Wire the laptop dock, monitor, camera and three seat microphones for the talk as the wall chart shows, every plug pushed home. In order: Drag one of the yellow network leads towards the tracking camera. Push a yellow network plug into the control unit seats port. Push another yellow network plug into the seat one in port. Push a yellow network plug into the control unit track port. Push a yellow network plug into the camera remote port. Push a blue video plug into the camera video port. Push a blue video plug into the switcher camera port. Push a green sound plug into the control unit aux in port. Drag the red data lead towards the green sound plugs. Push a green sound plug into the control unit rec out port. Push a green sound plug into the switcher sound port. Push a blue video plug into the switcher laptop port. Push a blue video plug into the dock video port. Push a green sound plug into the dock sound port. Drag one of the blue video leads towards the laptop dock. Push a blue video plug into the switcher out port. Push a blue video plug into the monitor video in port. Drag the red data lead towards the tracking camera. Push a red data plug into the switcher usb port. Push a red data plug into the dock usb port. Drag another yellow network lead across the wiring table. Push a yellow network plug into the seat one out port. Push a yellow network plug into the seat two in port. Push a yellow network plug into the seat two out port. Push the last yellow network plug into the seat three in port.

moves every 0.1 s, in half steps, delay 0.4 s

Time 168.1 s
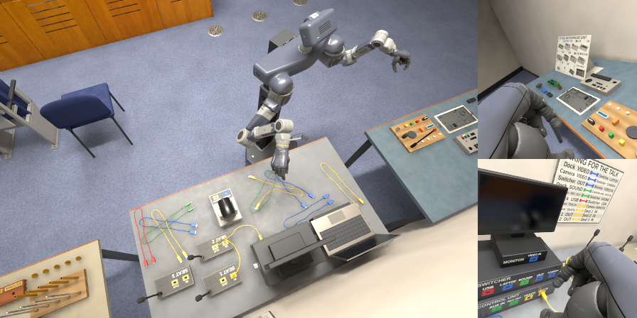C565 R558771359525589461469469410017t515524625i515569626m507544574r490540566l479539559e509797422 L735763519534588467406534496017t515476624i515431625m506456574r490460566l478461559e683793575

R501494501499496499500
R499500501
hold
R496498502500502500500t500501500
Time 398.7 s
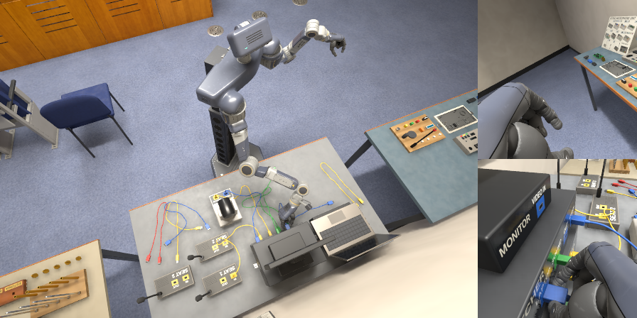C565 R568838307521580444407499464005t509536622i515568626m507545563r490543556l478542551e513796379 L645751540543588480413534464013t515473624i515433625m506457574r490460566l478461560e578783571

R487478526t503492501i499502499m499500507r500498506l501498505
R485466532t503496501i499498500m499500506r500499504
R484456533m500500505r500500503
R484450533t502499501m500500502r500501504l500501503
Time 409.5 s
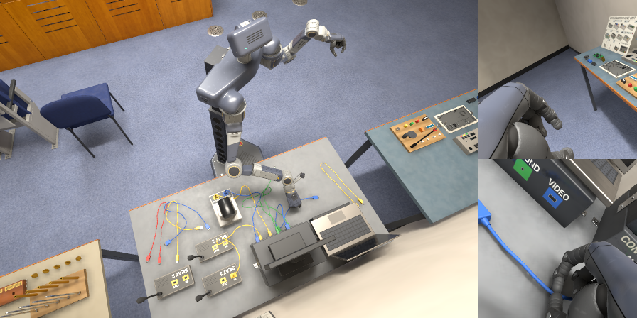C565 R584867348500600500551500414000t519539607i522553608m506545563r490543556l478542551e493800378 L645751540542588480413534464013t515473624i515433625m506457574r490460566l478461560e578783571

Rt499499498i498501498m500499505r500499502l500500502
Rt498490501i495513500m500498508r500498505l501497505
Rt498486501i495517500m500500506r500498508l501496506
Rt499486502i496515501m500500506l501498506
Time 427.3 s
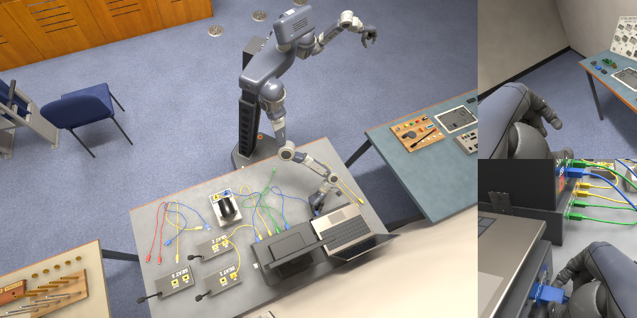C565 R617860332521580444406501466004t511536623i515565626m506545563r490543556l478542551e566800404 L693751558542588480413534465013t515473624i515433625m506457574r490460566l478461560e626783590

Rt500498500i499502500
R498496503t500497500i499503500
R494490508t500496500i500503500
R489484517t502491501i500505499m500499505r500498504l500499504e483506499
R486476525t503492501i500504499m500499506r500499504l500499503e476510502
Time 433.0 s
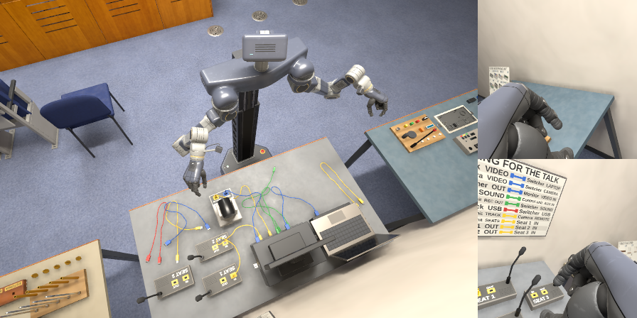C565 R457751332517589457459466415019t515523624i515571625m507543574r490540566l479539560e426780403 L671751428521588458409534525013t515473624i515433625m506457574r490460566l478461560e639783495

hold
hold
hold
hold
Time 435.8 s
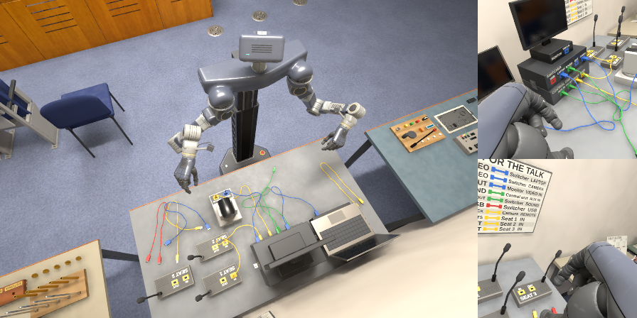C565 R450751334515589456456466417019t515523624i515571625m507543574r490540566l479539560e421780406 L613792406449586497522517596013t515473624i515433625m506457574r490460566l478461560e619804482

L419566475508556500500
L419566477508556498500
L421566479506556498500
L423568481506556498500
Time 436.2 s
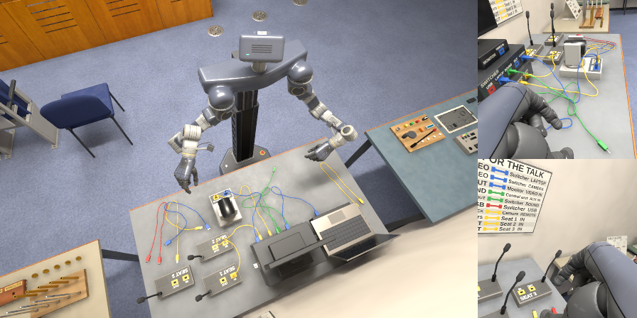C565 R450751334515589456456466417019t515523624i515571625m507543574r490540566l479539560e421780406 L595807402452584525561512578013t515473624i515433625m506457574r490460566l478461560e622803474

L425568483506556496500
L427568483506556494500
L431568487504556494500
L436570491504556496500
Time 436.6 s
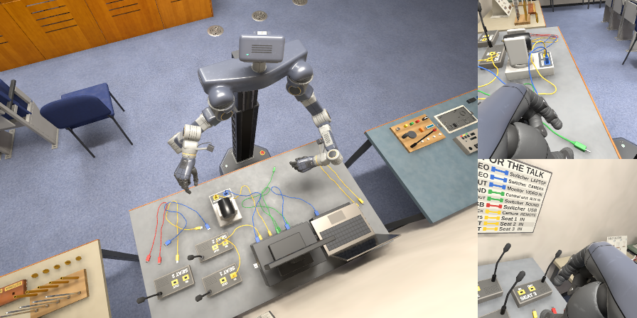C565 R450751334515589456456466417019t515523624i515571625m507543574r490540566l479539560e421780406 L577823396471582550591507541013t515473624i515433625m506457574r490460566l478461560e621798451

L444574498502556496500
L454574504500550496500
L472564509498530498500
L490550512498512500500e467498485
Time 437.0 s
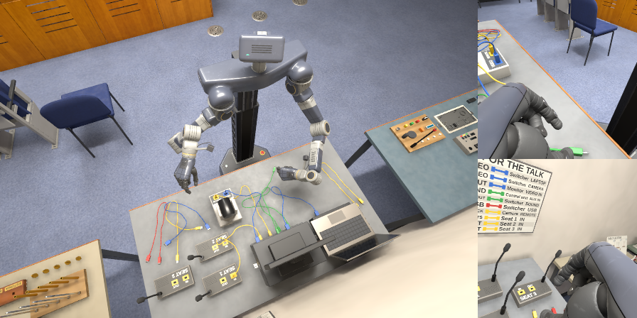C565 R450751334515589456456466417019t515523624i515571625m507543574r490540566l479539560e421780406 L564837393495580560600502505013t515473624i515433625m506457574r490460566l478461560e614794434

L500528512
L502508506
hold
hold
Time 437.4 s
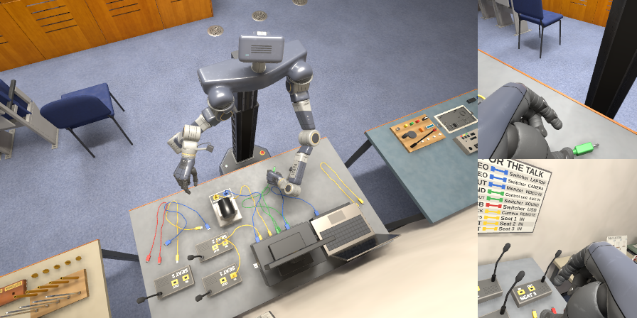C565 R449751334515589456456466417019t515523624i515571625m507543574r490540566l479539560e421780406 L555852393518578559596500471013t515473624i515433625m506457574r490460566l478461560e596790419

hold
hold
hold
hold
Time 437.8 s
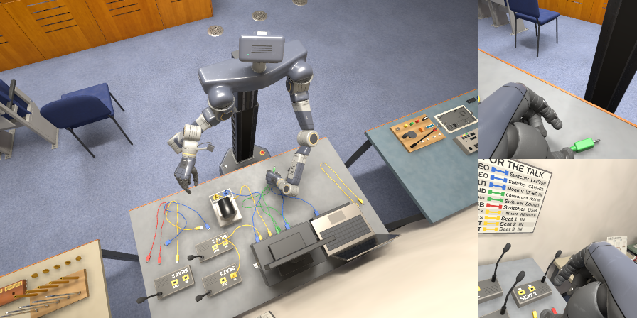C565 R450751334515589456456466417019t515523624i515571625m507543574r490540566l479539560e421780406 L555856394519579559595500470013t515473624i515433625m506457574r490460566l478461560e595790419

L500498502
hold
hold
hold
L509518518500498500500
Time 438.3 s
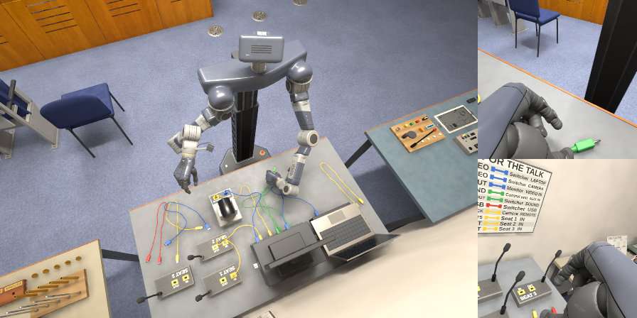C565 R450751334515589456456466417019t515523624i515571625m507543574r490540566l479539560e421780406 L555856394519579559595500470013t515473624i515433625m506457574r490460566l478461560e595790419

L513536531
L513540533
L511532528
L509524524
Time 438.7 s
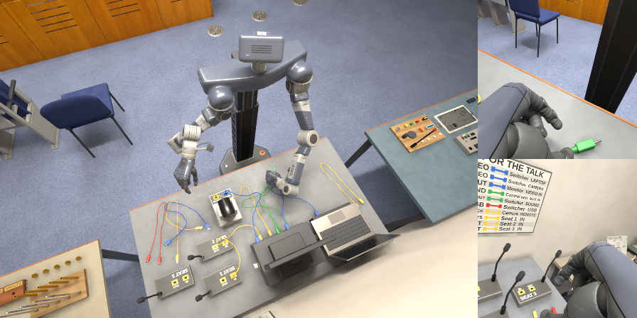C565 R449751334515589456456466417019t515523624i515571625m507543574r490540566l479539560e421780406 L554856394519579559595500470013t515473624i515433625m506457574r490460566l478461560e595790419

L505518518
L502510510
L502504506
hold
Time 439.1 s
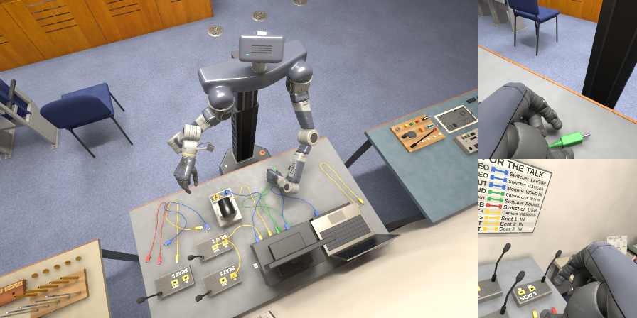C565 R450751334515589456456466417019t515523624i515571625m507543574r490540566l479539560e421780406 L557865401518579559596500471013t515473624i515433625m506457574r490460566l478461560e597795424

hold
Lt500496500i500503500
Lt500495500i500504500
Lt500495500i500504500
Lt500496500i500504500
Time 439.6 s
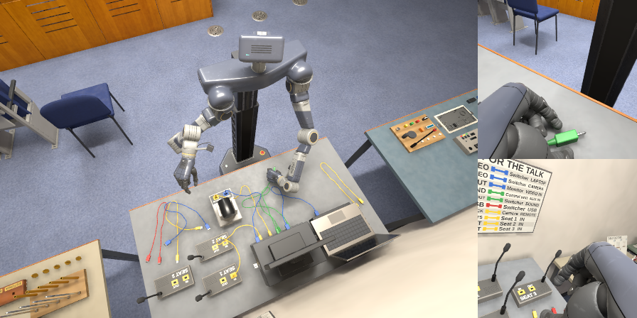C565 R449751334515589456456466417019t515523624i515571625m507543574r490540566l479539560e421780406 L557866402518579559596500471013t515473624i515433625m506457574r490460566l478461560e598795425

Lt500496500i500504500
Lt499496500i500505500
Lt499496500i500505500
Li500503500
Lt500493498i501506498m500500499r500500499l500500499
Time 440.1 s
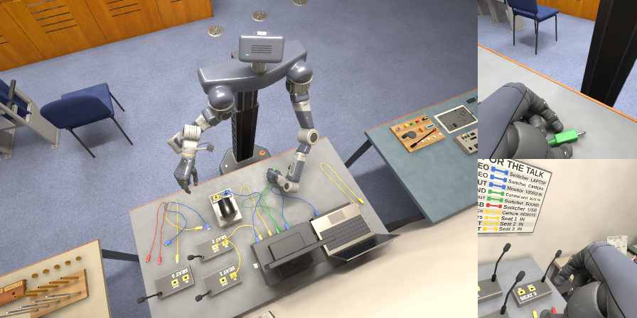C565 R450751334515589456456466417019t515523624i515571625m507543574r490540566l479539560e421780406 L558866402518579559596500471005t515467624i515437625m506457574r490460566l478461560e598795425

Lt501487495i502512495m500500497r500500497l501500497
hold
Lt501493498i501507498m500500497r500500497
Lm500500497r500500497l501500498
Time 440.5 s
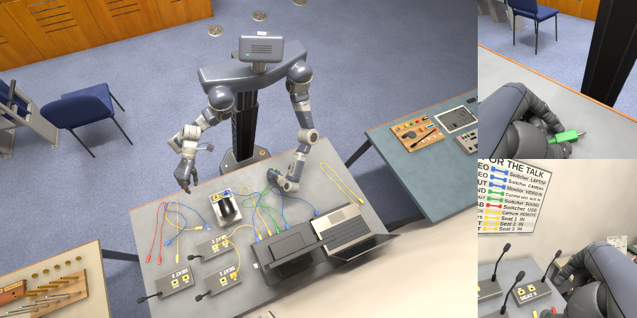C565 R450751334515589456456466417019t515523624i515571625m507543574r490540566l479539560e421780406 L557866402518579559596500471002t515465625i515440626m506457574r490460566l478461560e598795425

Lm500500497l500500498
Lm500500497r500500497l500500498
L502494502m500500497r500500497l500500498
L502470500
L500442496m500500497r500499498l500499498
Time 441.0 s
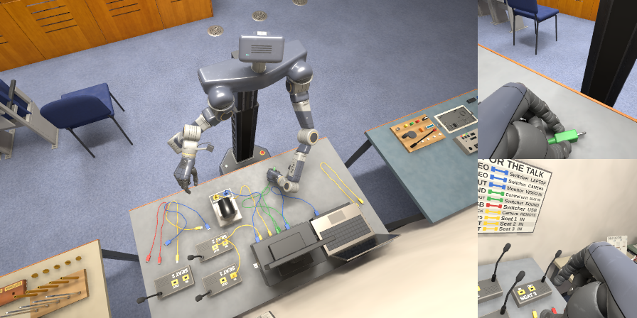C565 R450751334515589456456466417019t515523624i515571625m507543574r490540566l479539560e421780406 L558866402518579559596500471001t515465624i516441625m506456570r490460562l479461556e598795425

L498412490502498500500e530482497
L493392486504496498500e530474489
L493382482504492494500t501492497m500499498r500499499l500499498e525472485
L495386478506482492500t501490497i502509497e521474487
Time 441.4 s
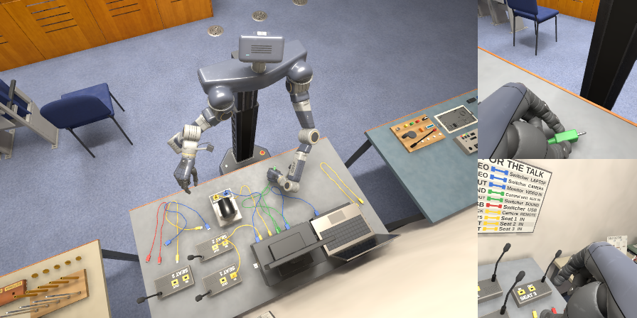C565 R449751334515589456456466417019t515523624i515571625m507543574r490540566l479539560e421780406 L558862402518579559596500471001t515465624i516441625m506456567r490460559l479460554e599795426

L501404480506464490500t501488496i502511496m500499498e528484505
L505424484504450490500t501487495i502513495r499499499e537498525
L509440486504442490500t502485494i502515494e539506534
L511450486504440490500t502483494i502516494r499499499e538510541
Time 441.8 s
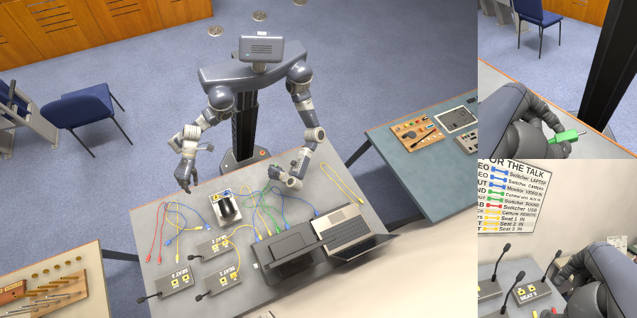C565 R450751334515589456456466417019t515523624i515571625m507543574r490540566l479539560e421780406 L556839398518577561597497475001t515464624i516441625m506455564r490459557l478459552e606791424

L512458488504440490500t502486495i502513495r500499499e532514545
L514462489504440490500t501492498i501508498e528514547
L516466489504440490500t501493498i501506498e526514547
L516468489504442490500
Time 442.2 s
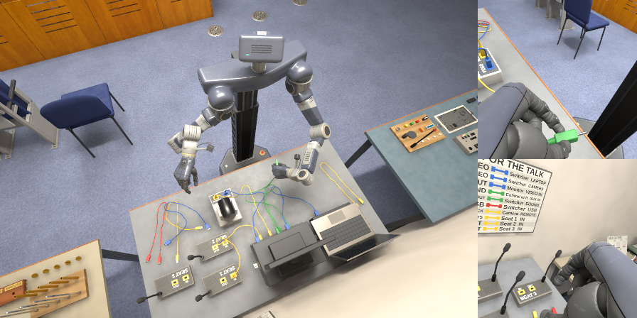C565 R450751334515589456456466417019t515523624i515571625m507543574r490540566l479539560e421780406 L557823394499575567599490512001t515464624i516441625m506455563r490458556l478459551e613790429

L520472491504442490500
L522476493502440490500
L522478493502440490500
L520480493504442490500i501508498
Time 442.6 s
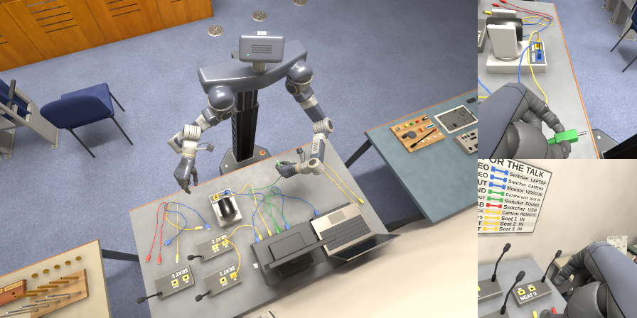C565 R449751334515589456456466417019t515523624i515571625m507543574r490540566l479539560e421780407 L559815390476574563582482554001t515464624i516441625m506455563r490457556l478459551e620793439

L522482493504442490500t502491497i502510497e506510538
L524484493502442490500t502489497i502512496e504510538
L526486493502440492500t502491497i502510496e497514534
L526488495502440492500t501493498i501508497
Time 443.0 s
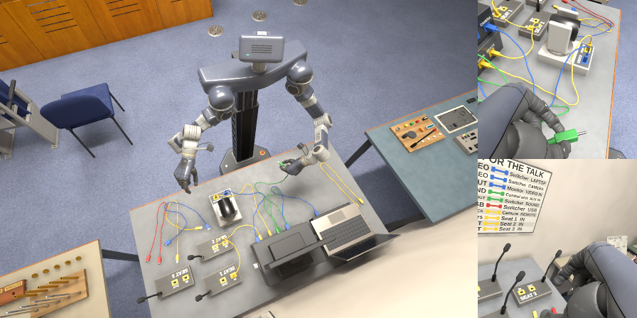C565 R450751334515589456456466417019t515523624i515571625m507543574r490540566l479539560e421780406 L563809387454576546545475586001t515464624i516441625m506455563r490457556l478459551e622798452

L528488495502440492500t501492498
L528490495502442492500t501490497i501509497
L528494495502442494500t501488496i501511496
L530496493502440494500t501490497i501509497
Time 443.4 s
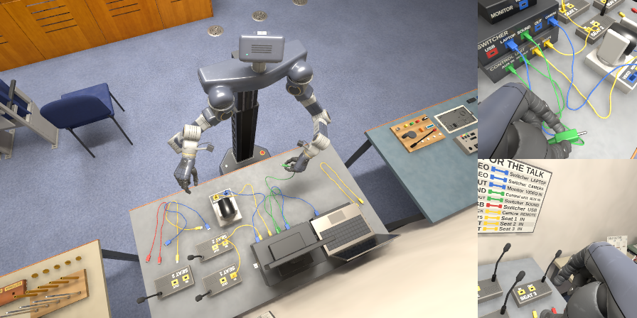C565 R450751334515589456456466417019t515523624i515571625m507543574r490540566l479539560e421780406 L567807385444579527507472596001t516464624i516441625m506455563r490457556l478459551e622800458

L532498493500440494500t501492498i501507498e488508502
L532500493500440494500t502491497i502509497e488506498
L536500493498440494500t501492498i501508498e486508493
L538502492498440496500e486508489
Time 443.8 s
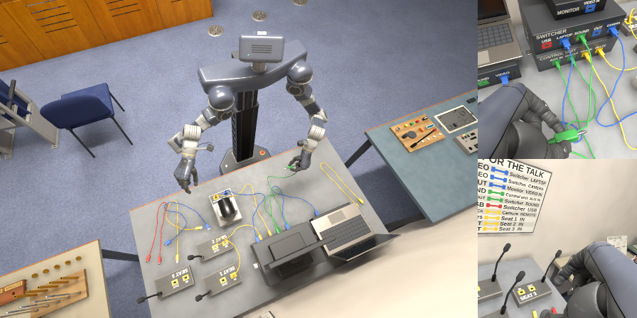C565 R450751334515589456456466417019t515523624i515571625m507543574r490540566l479539560e421780406 L573805382442581502463472589001t516464624i516441625m506455563r490457556l478459551e619803462

L538506492498440496500t501494498i501507498e485506485
L540510490498440498500e485504483
L544512488496440498500t501492497i501509497e485504481
L546514488496440498500t501493498i501507498e487502479
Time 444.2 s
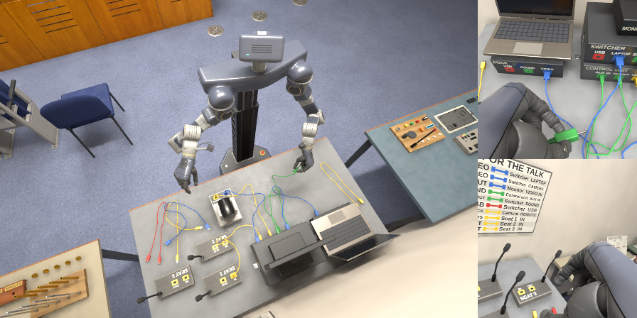C565 R450751334515589456456466417019t515523624i515571625m507543574r490540566l479539560e421780406 L582805378452584473424475559001t516464624i516440625m506455563r490457556l478459551e616806462

L547518486496440500500e487502479
L553524484494440500500e485502481
L559530482492440500500e487502483
L563536479492442502500e489500482
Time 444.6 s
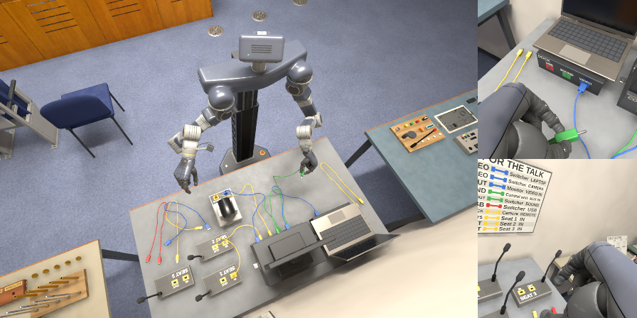C565 R450751334515589456456466417019t515523624i515571625m507543574r490540566l479539560e421780406 L590808375467583455406477526001t516464624i516441625m506455563r490457556l478459551e613806459

L573548473492446504500e492500488
L581560467490456506500e494502496
L583574463490476508500i501508497e498504510
L580584461490494508500t501491497i501510496e501504518
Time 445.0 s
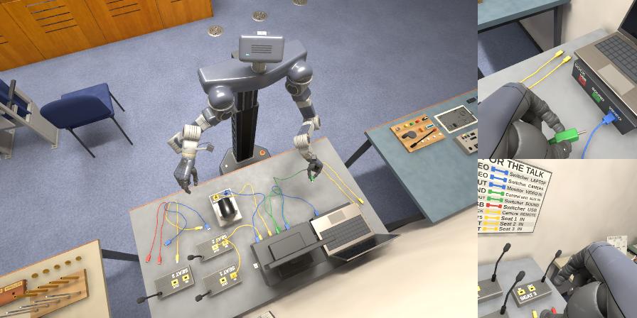C565 R450751334515589456456466417019t515523624i515571625m507543574r490540566l479539560e421780406 L603813370490581442404477483001t516464624i516440625m506455563r490457556l478459551e610807455

L570592457492502506500t501489497i501512496e502502512
L554600456494504504500t501487496i502513496e504498498
L532604453494504502500t501485495i502514495e503494482
L514600455t502484494i503517494e499490470
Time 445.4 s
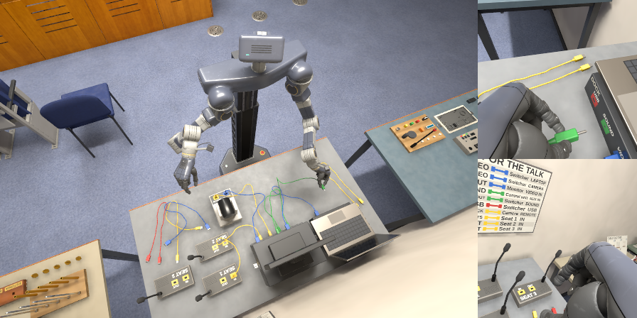C565 R449751334515589456456466417019t515523624i515571625m507543574r490540566l479539560e421780406 L620828362502577436413470461001t516464624i516441625m506455563r490457556l478459551e609808455

L501580464e497490468
L495554476t501483494i503517493e497492472
L496526490t501484494
hold
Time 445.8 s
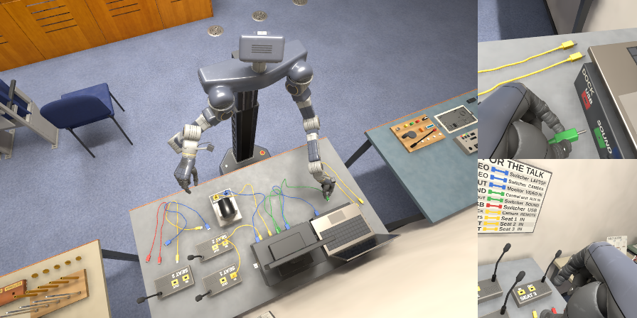C565 R450751334515589456456466417019t515523624i515571625m507543574r490540566l479539560e421780406 L630850351499574433413466463001t516464624i516441625m506455563r490457556l478459551e609807454

L500498502t501486496i502514495
L500498502500502500500t500492497i501509497l500499500
Lt500493498i501507498
hold
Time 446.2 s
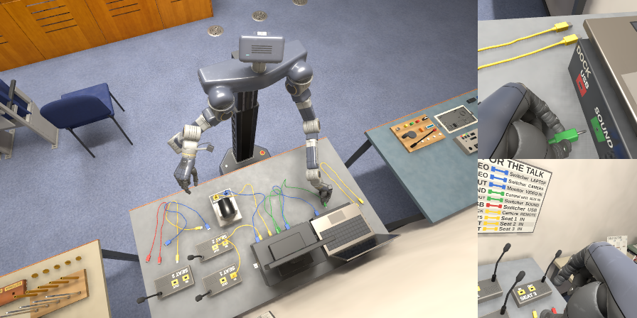C565 R450751334515589456456466417019t515523624i515571625m507543574r490540566l479539560e421780406 L630860347499574433413466464000t516464624i516441625m506455563r490457556l478459551e609806449

L502500500
L504500494504502502500
L508500488508504504500
L507500486510504504500
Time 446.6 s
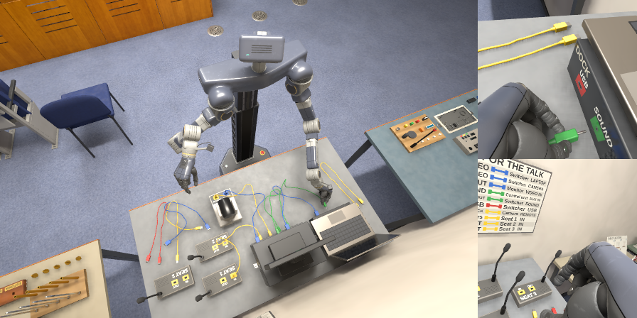C565 R450751334515589456456466417019t515523624i515571625m507543574r490540566l479539560e421780406 L629860347498574433413466465001t516464624i516441625m506455563r490457556l478458551e609806449

L508500490508504504500
L506498492
L504498494
L504498494
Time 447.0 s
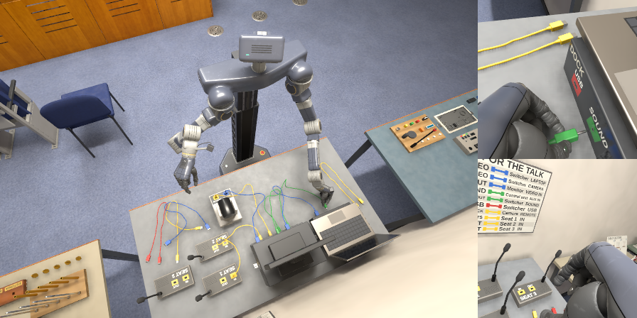C565 R450751334515589456456466417019t515523624i515571625m507543574r490540566l479539560e421780406 L630860345496577436413466465001t516464624i516441625m506455563r490457556l478458551e610804446

L506498494
L504498496
Lt501492498i501509497l501501500
Lt502490497i502511496
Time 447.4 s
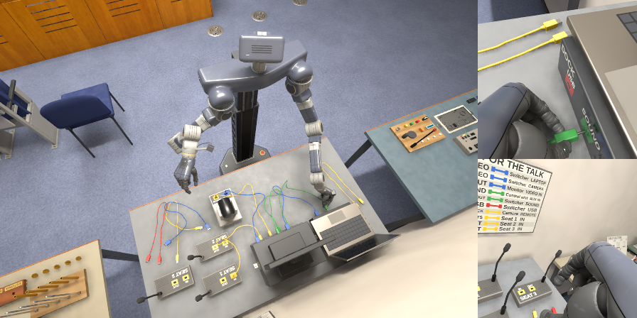C565 R450751334515589456456466417019t515523624i515571625m507543574r490540566l479539560e421780406 L631860342494578438413466465001t516464624i516441625m506455563r490457556l478458551e610802442

Lt502488496i502513496
Lt503484494i503516494
L502498494t504475490i505524489m500500501
L502496490t504473488i505528487
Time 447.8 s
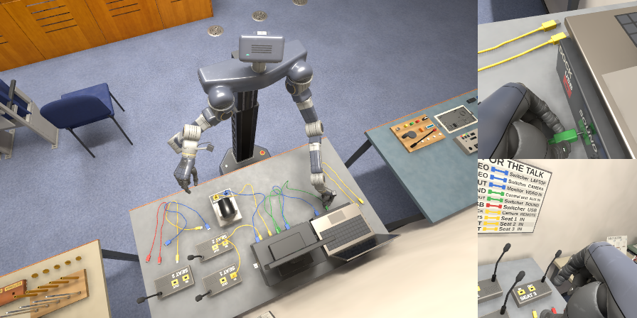C565 R450751334515588456456466417019t515523624i515571625m507543574r490540566l479539560e421780406 L632860342494578438413466465001t515464624i516441625m506455563r490457556l478458551e610801441

L501496486
L503496482t505473488i506528486m500500499
L501496482
L501494478
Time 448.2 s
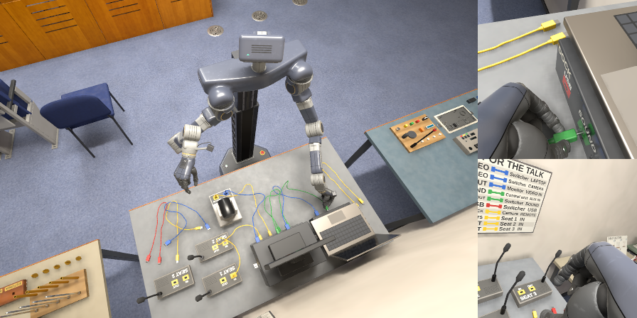C565 R450751334515588456456466417019t515523624i515571625m507543574r490540566l479539560e421780406 L632860341494579439413466465000t515463624i516441625m506455563r490457556l478459551e610801441

L503496476
L503494476
L501496474t506473488i506528487
L501496474
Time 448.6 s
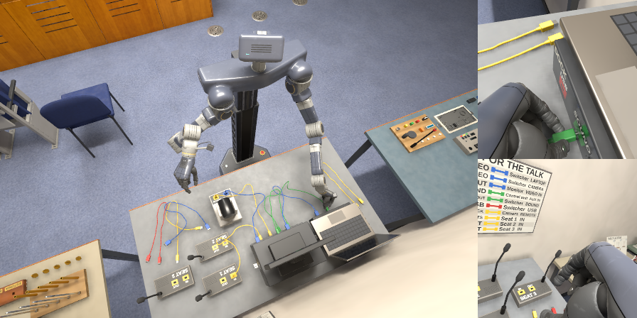C565 R450751335515588456456466417019t515523624i515571625m507543574r490540566l479539560e421780406 L632860340495579439413466464000t514462624i516441625m506455562r490457556l478459551e610799438

L499498480
hold
hold
hold
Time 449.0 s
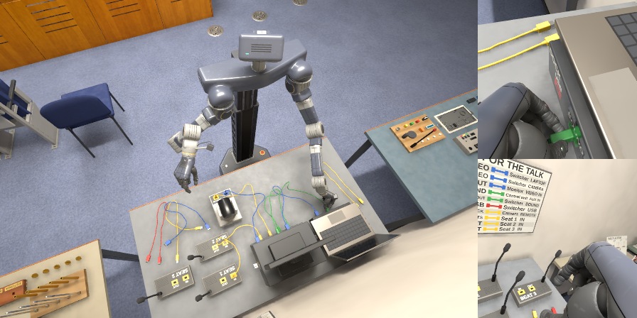C565 R450751335515588456456466417019t515523624i515571625m507543574r490540566l479539560e421780406 L633860338495579439413466464000t511462623i516441625m507455562r490457556l478459551e610798436

L500498488
L498498496
L498500500
L498500504498502500500
hold
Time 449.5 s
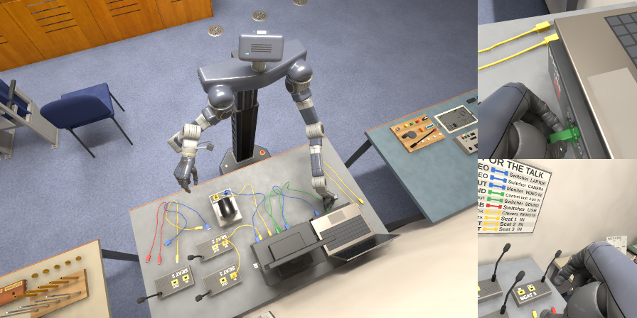C565 R449751335515588456456466417019t515523624i515571625m507543574r490540566l479539560e421780406 L633860338495579439413466464000t511462623i515440625m507455562r490457556l478459551e610797435

hold
Lt504480492i504522491
L500500500t501493498i501508498
Lt500501500i500499500
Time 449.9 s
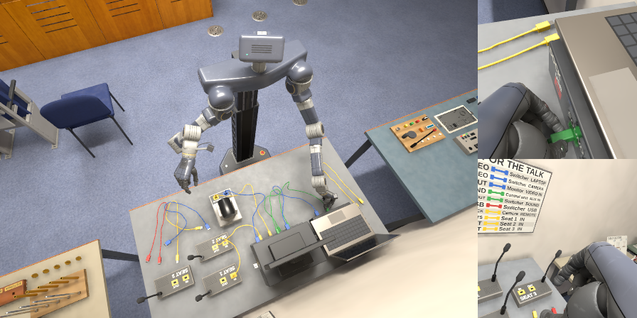C565 R450751334515589456456466417019t515523624i515571625m507543574r490540566l479539560e421780406 L633860338494579439413466464000t512462623i516440625m507455562r490457556l478459551e610799437

Lt500502500i500498500
L500496504t501503500i500497500
L500492510t501504500i500497500
L499484520t501508500i499494499m500501505r500500503l500500503
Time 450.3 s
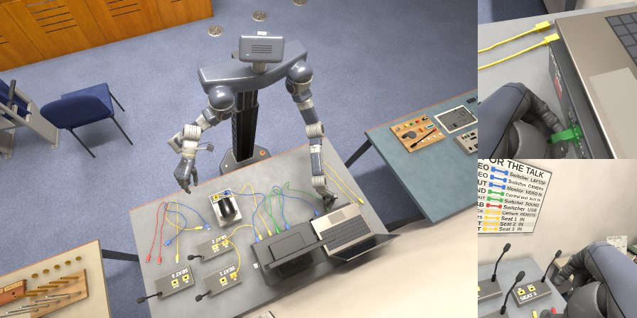C565 R450751334515588456456466417019t515523624i515571625m507543574r490540566l479539560e421780406 L633860338494579438413466465000t512463624i515440626m507455562r490457556l478459551e610799437

L497476530t502507501i500496500m500501504r500501504l500501503e511508528
L500462540502500498500i500498500m500501508r500502507l501502506
L502450550504500496500m500500505r500501504l500501504
L514428559508504492500t501501500m500500503r500499504l500500503
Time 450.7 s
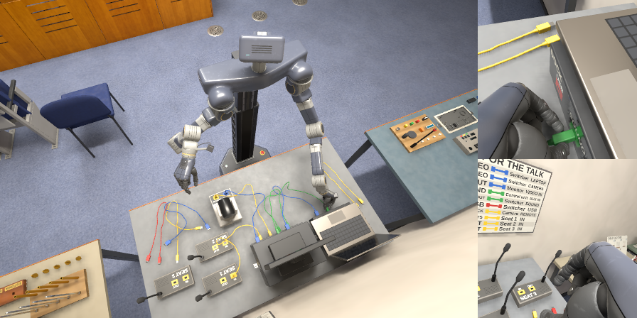C565 R450751334515589456456466417019t515523624i515571625m507543574r490540566l479539560e421780406 L633859339494579438413466465006t513467624i515436626m507455562r490457556l478459551e610799438

L527410565512510488500m500500502r500500502l500500502
L535400567513514485500m500500502r500500502e528498541
L539398568513516483500e532492539
L541396568511516484500m500500502r500501501l500500501e534488537
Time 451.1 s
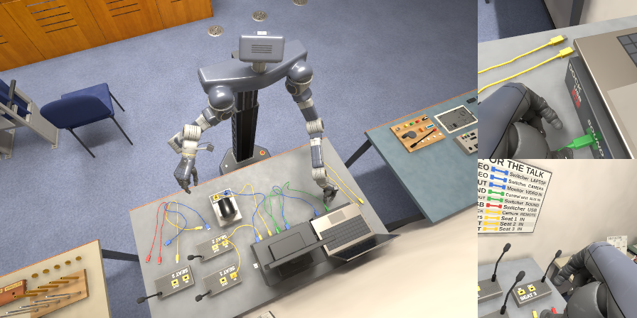C565 R450751334515589456456466417019t515523624i515571625m507543574r490540566l479539560e421780407 L633849348496580440412469465013t514473625i515433626m507456570r490459562l478460557e612802446

L541398568511516484500m500500502r500501501e533486533
L541398568511518482500e535480531
L541398566511518482500r500500501e537476533
L541400568511518482500l501501501e539472532
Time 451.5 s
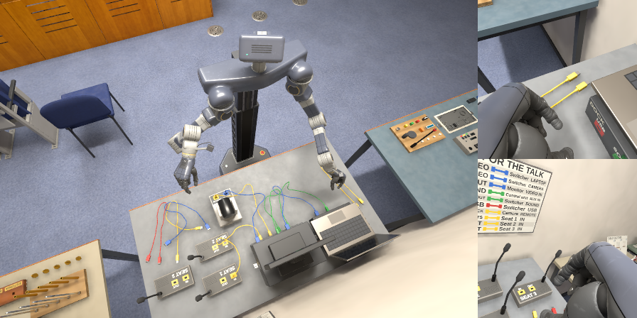C565 R450751334515589456456466417019t515523624i515571625m507543574r490540566l479539560e421780406 L640828363499585448406482472013t515473624i515433626m507456572r490459565l478460558e617803456

L539400570511520482500e540470536
L537400573509522482500e538468543
L535402575507522480500e534466547
L533404577507522480500e532464551
